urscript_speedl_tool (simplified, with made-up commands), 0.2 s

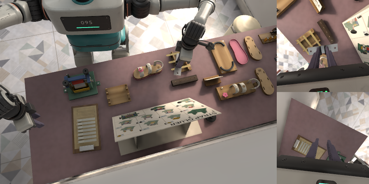R -385 834 162, 0 100 1, -52 -1 86, 34. L 236 866 462, 1 100 0, -19 0 -98, 22. Base. Camera 999, 4 94 33, 100 -4 0

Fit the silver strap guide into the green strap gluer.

right: speedl(in_tool([0.069, -0.060, 0.010, 0.00, 0.00, 0.00]), a=5)
right: rq_move(188)
left: speedl(in_tool([-0.268, 0.107, -0.029, -0.01, 0.01, 0.66]), a=5)
left: rq_move(223)
set_base([0.000, 0.000, 0.00])
